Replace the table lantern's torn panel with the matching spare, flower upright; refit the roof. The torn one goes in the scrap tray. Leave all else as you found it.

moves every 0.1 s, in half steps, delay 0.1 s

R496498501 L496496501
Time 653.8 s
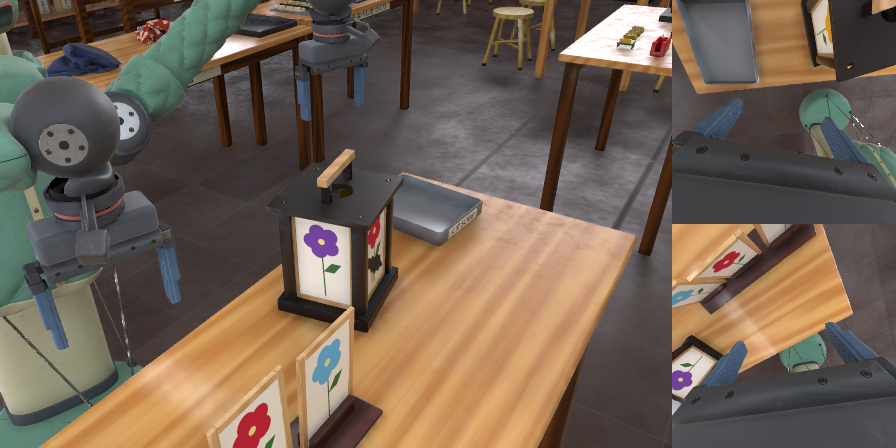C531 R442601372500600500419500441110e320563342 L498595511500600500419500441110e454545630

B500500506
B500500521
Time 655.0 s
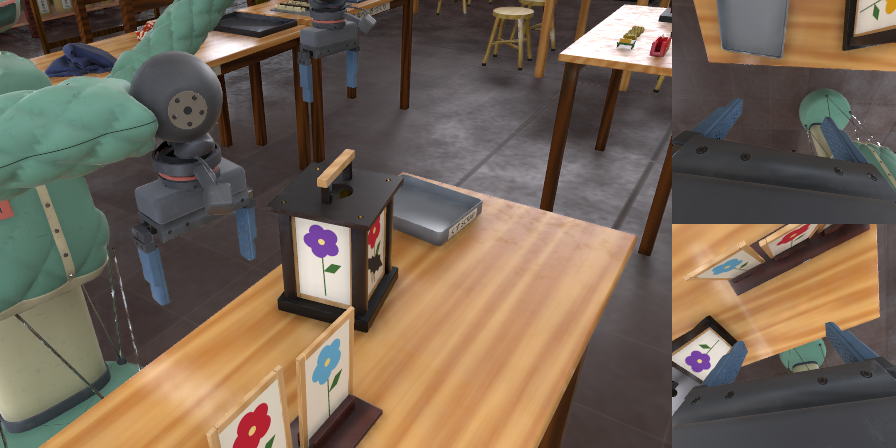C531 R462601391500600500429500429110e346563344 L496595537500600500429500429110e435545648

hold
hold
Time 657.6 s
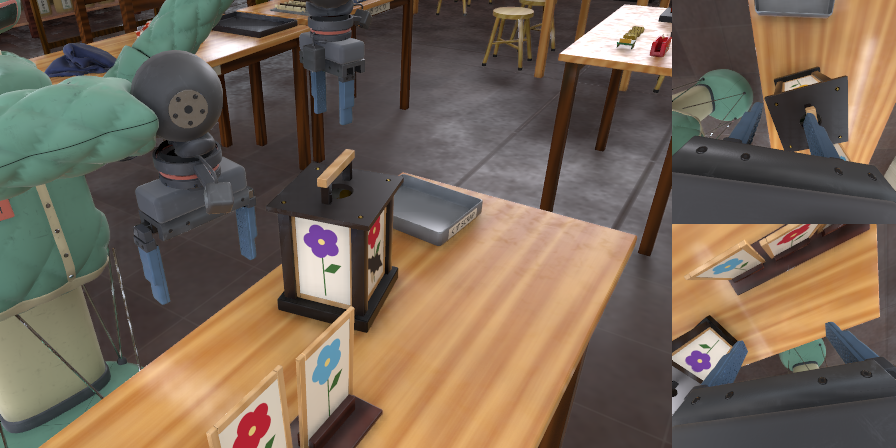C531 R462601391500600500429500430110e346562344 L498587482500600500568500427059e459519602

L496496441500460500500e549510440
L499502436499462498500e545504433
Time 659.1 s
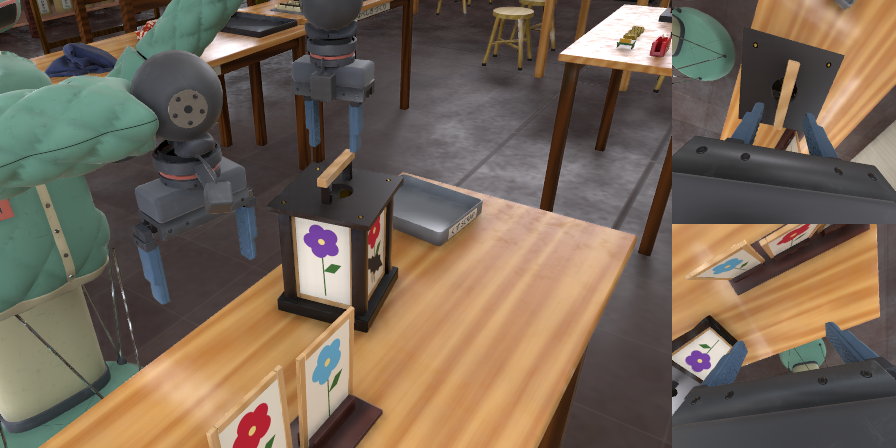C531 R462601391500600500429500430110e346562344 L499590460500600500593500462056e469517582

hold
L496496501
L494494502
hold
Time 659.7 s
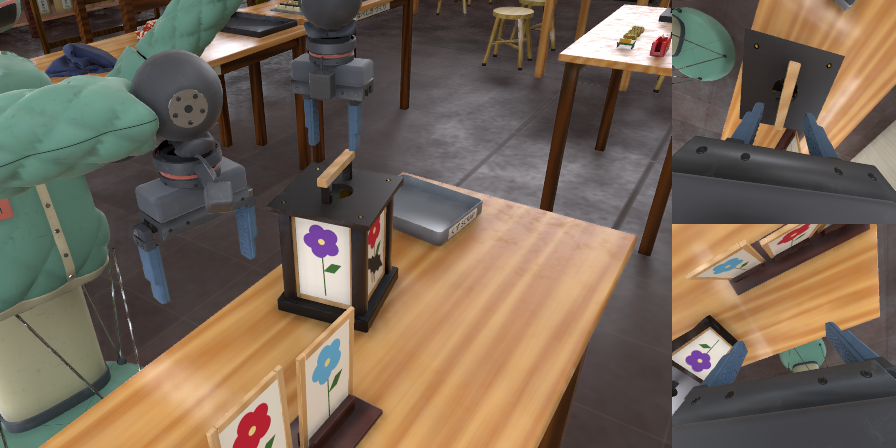C531 R462601391500600500429500430110e346562344 L499590460500600500593500462056e468517582

L500514504500500500490
L500532506500500500485
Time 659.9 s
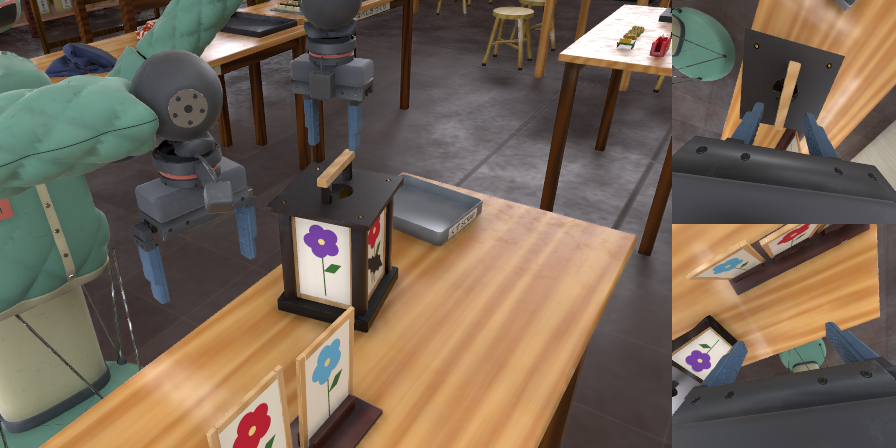C531 R462601391500600500429500430110e346562344 L499591460500600500593500462049e469517582

L501554508
L498564507
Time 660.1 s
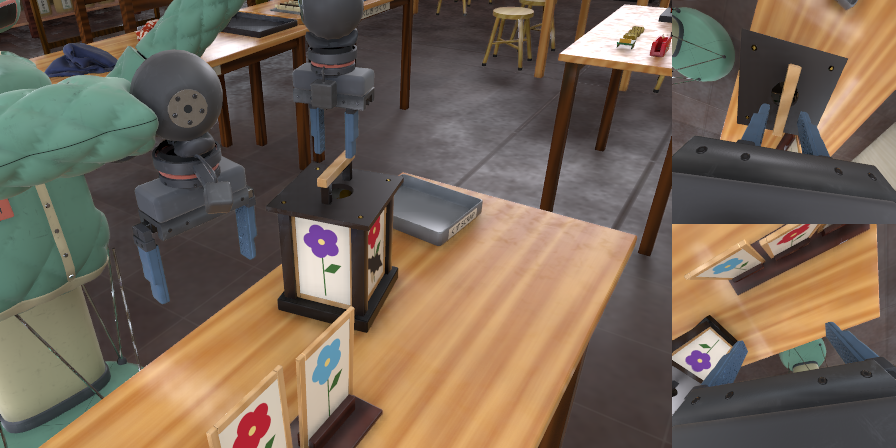C531 R462601391500600500429500430110e346562344 L499596461500600500593500462041e470518582

L497560503
L496542501
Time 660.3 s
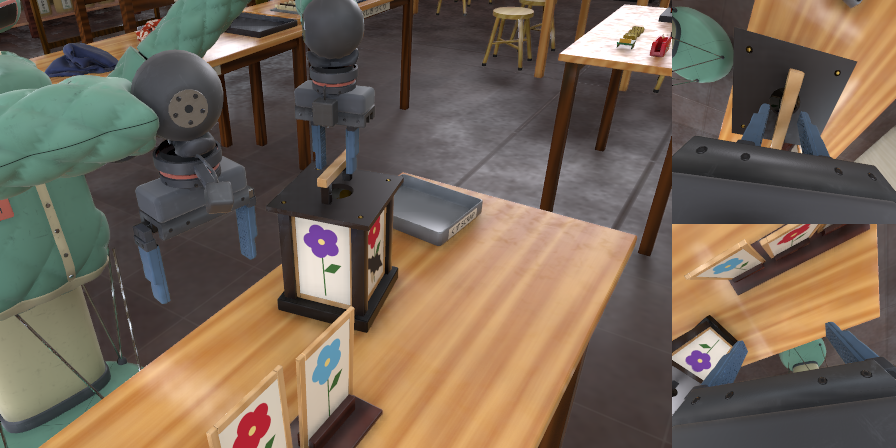C531 R462601391500600500429500430110e346562344 L500604461500600500593500462041e472520582

L496520500
L496504501498502501500
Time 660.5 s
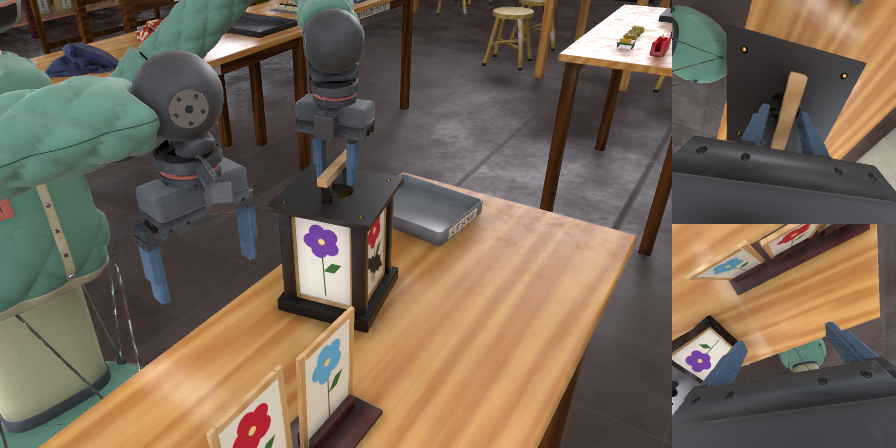C531 R462601391500600500429500430110e346562344 L499607461500600501593500462041e472521582

hold
L498496501500500500460
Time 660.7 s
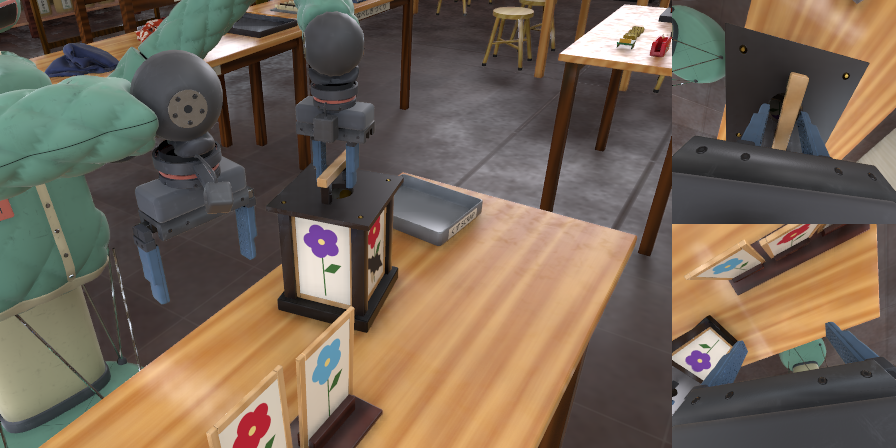C531 R462601391500600500429500430110e346562344 L499607461499600500592501461041e473521582

L497496499
hold
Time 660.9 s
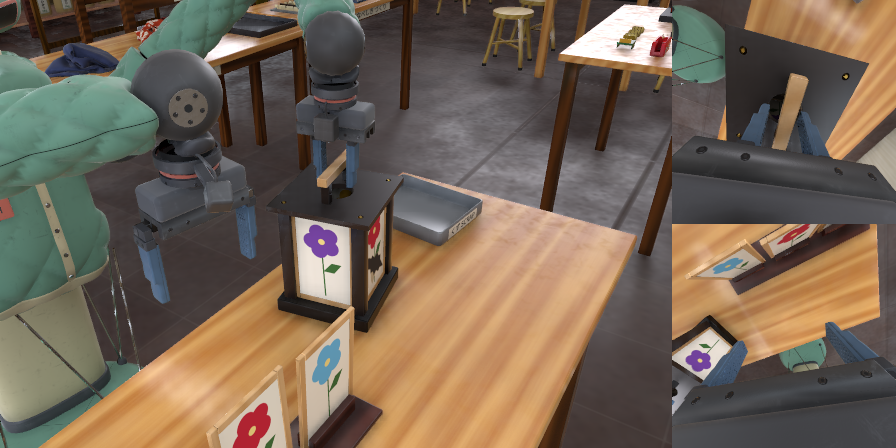C531 R462601391500600500429500430110e346562344 L499607461499600500592501462019e473521582

hold
hold
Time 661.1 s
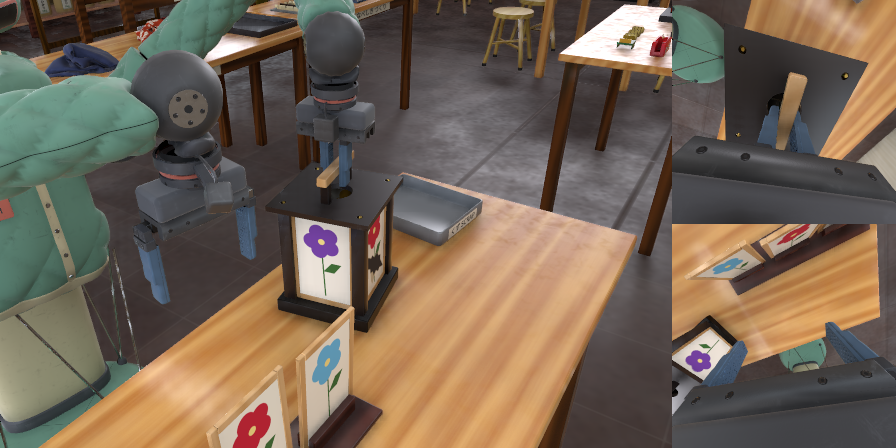C531 R462601391500600500429500430110e346562344 L499607461499600500592501462016e473521582

hold
L498480501
L500464500
L509452501
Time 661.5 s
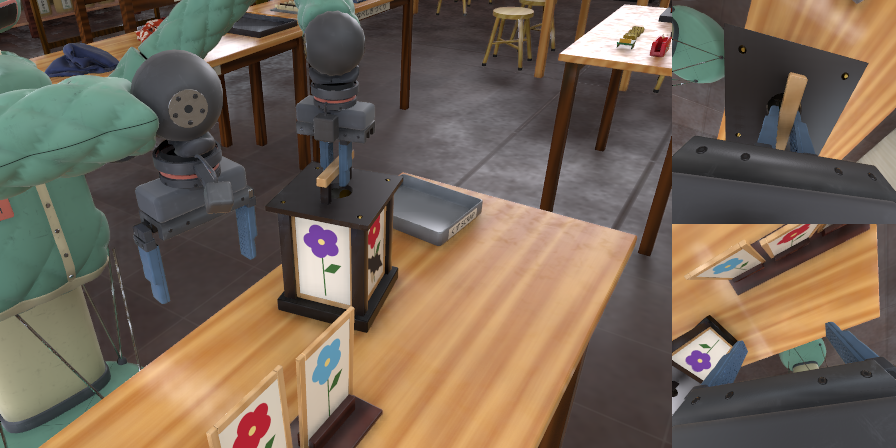C531 R462601391500600500429500430110e346562344 L500605461499600500592501462016e472520582

R497496499500502500496 L525452503500502500500
R499498496500506500500 L556466506500506500500
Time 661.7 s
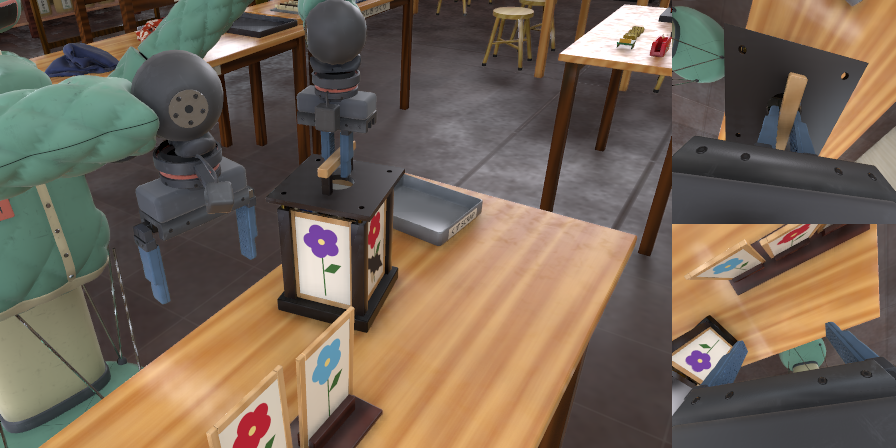C531 R462601391500600500429500430110e346562344 L501600461499600500592501462016e471520583

R503500490500514500488 L585486510500508500500
R506502483500524500500 L603496511500508500500
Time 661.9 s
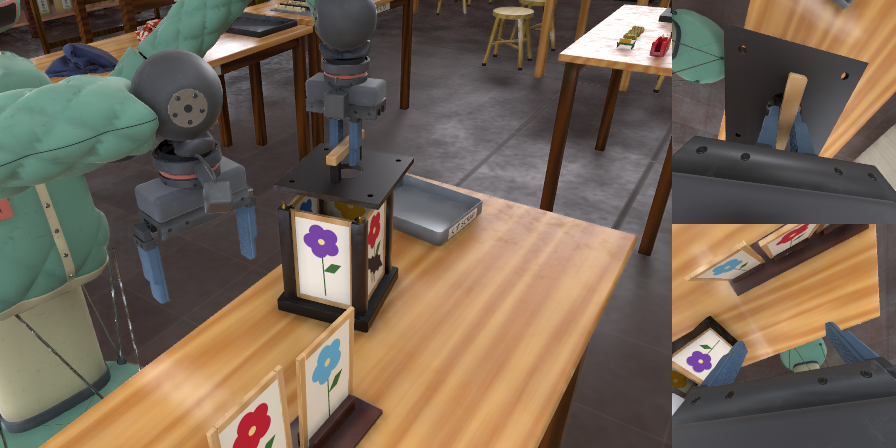C531 R462601391500600500427500432099e346562344 L508597462499600500591501459016e474522582

R508502476500532500491 L608496512500508500500
R508500471499538498500 L609496511499510498500
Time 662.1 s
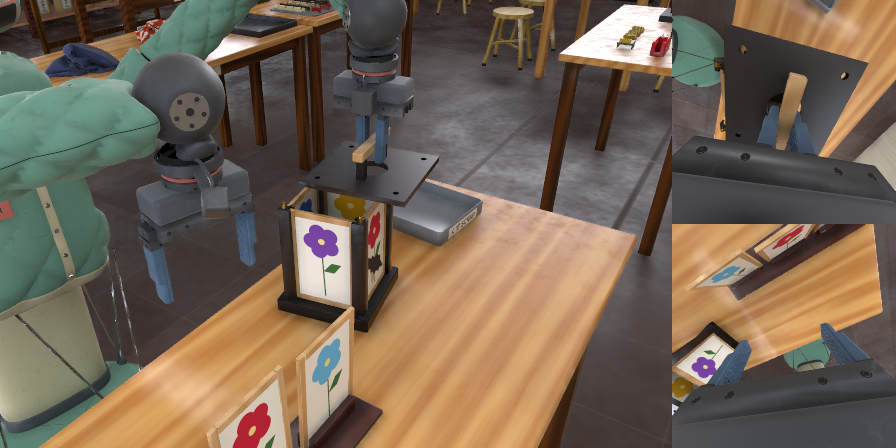C531 R463601389499600500421499439089e346562344 L519598463499600500590501457016e476525581

R506500472499540498490 L608496512499510498500
R508500471500540500500 L609496511501510497500
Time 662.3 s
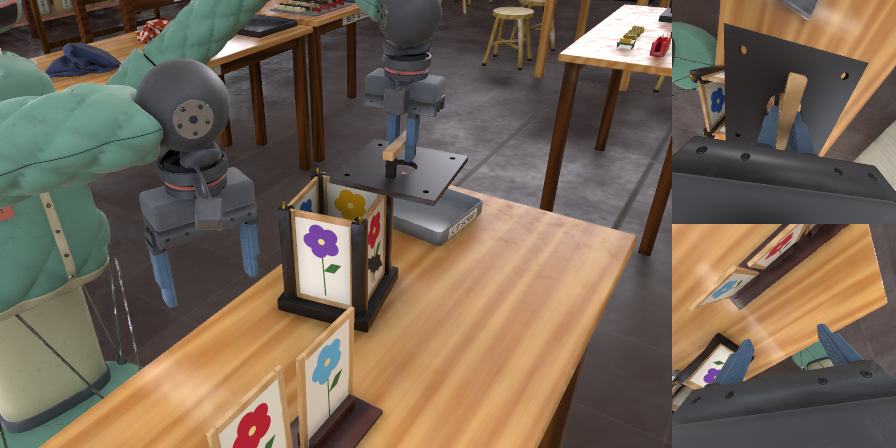C531 R464602386500600500413500451080e346562344 L531598465499600500588501453016e479527580

R510500470500540500491e511498506 L609502511501508497500
R510502470499540498500 L605520510499508498500
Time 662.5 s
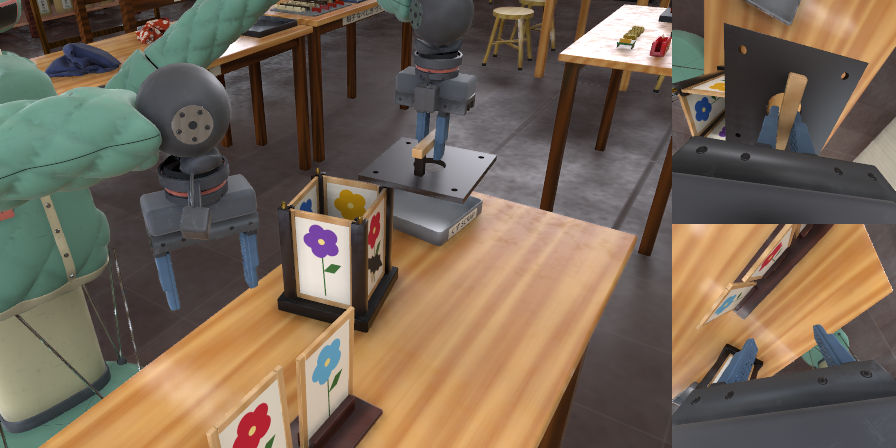C531 R466602383499600500407499464070e346561344 L543598466499600500587501450016e482530576

R509502473499540498491 L596538510500508500500
R508502471500540500500 L581562509500508500500
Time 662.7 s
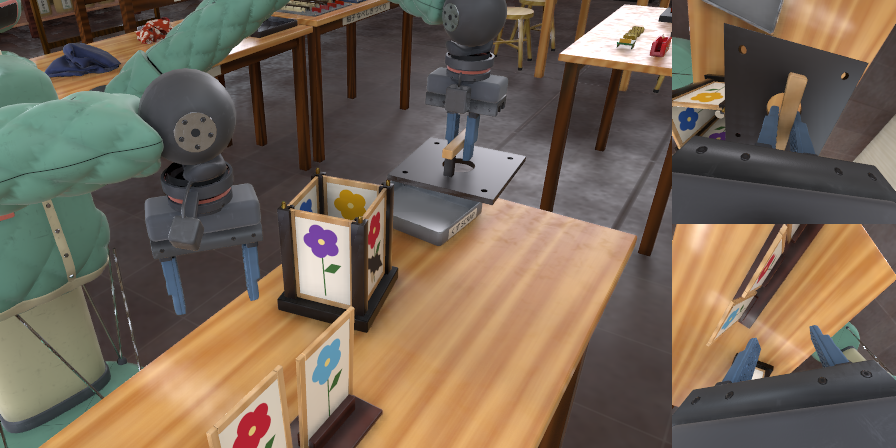C531 R467603380500600500402500478061e345560345 L554601467499600500585501448016e486534573

R508502471500540500490 L562580506499506498500
R508502471500540500500 L543598507499504498500
